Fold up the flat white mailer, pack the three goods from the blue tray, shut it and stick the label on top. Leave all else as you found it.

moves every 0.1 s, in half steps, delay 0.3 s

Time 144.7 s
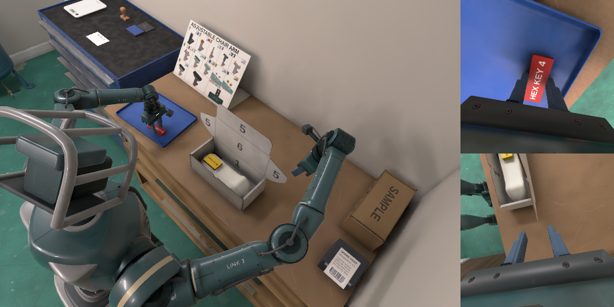C553 R568696380476595522569500573040e543663306 L429758475499600500445500416033e366686438

L583446442500512500500e548478513
L588454436498512499500
L589460434497512500500
L591460435500512500500
L590468432500510500500
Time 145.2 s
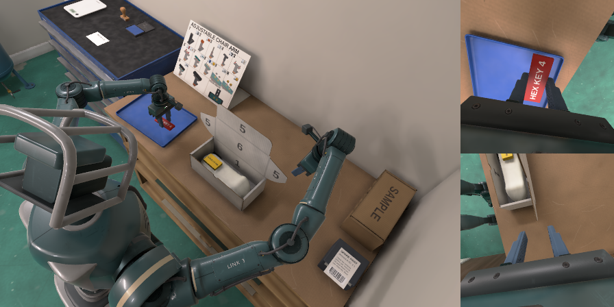C553 R568696380476595522569500572040e543662306 L444737464500600501439500421033e371679440

L590474430500508500500
L588484428
L588496426500502497500
L587502423
L587504423500502500500
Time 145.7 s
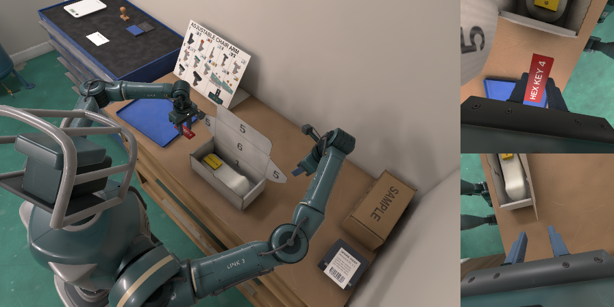C553 R568696380476595522569500573040e543662306 L469728445499600500432500427033e392677441

L587504423
L587504423
L587504423
L585506426
L575520439
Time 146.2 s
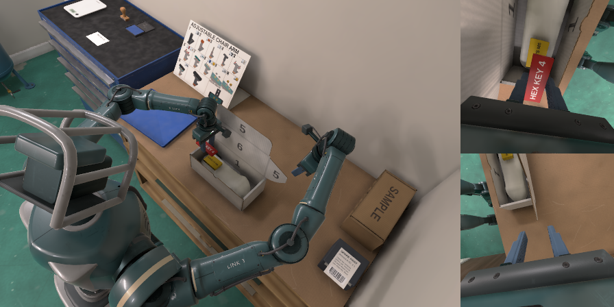C553 R569696380476595522569500573040e543662306 L493728424499600500431500428033e416677436

L558538456
L531562478
L509578494
L500572500
L500554500
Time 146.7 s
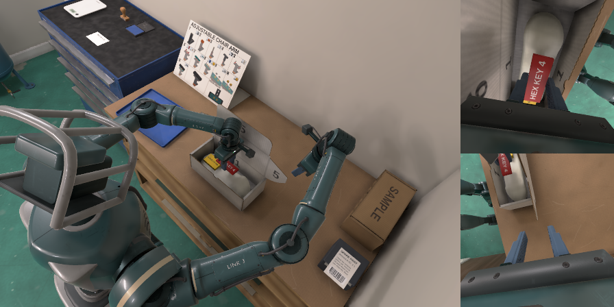C553 R569696380476595522569500573040e543662306 L513735408499600500431499428033e438679423

L499530502
hold
hold
hold
L500502500500500500511
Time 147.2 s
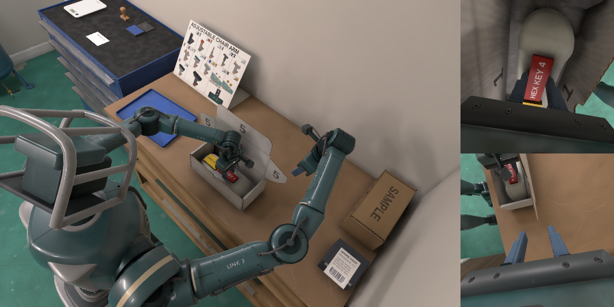C553 R568696380476595522569500573040e543662306 L513749407500600500431500427034e439687421

hold
hold
hold
L500490500
L500452500
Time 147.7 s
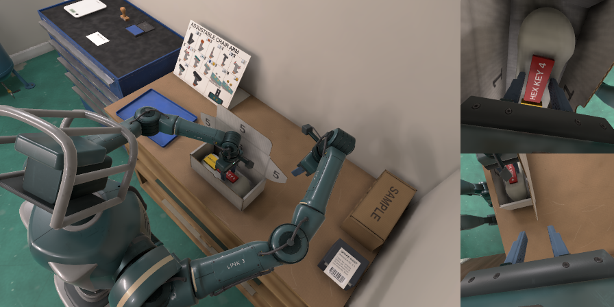C553 R568696380476595522569500573040e543662306 L513749408500600500431500427045e439687421

L500410500
L498390499
L492392497
L474404505498500499500
L451420519
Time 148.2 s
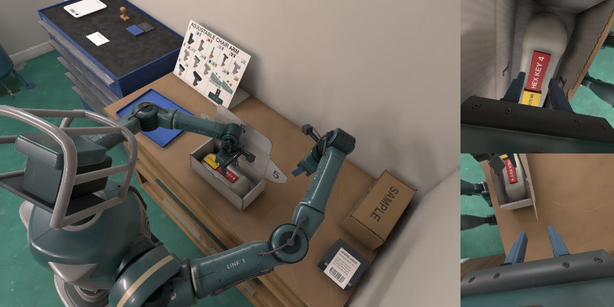C553 R568696380476595522569500573040e543662306 L513736407500600500431500428045e439682422

L435442541497498498500
L426460559494500495497
L423468570494500495500
L423470570495500496500e413486537
L423468570495500496500
